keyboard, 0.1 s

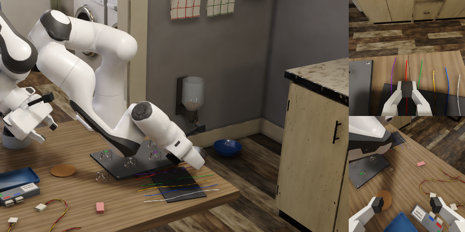R -352 751 1580, 75 64 -15, -19 -1 -98, 80. L 95 885 1695, 59 73 33, 49 0 -87, 0. Camera 1823, 2 40 92, 100 -4 0

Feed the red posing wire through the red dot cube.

L> a2 r1 w1 q1 z2
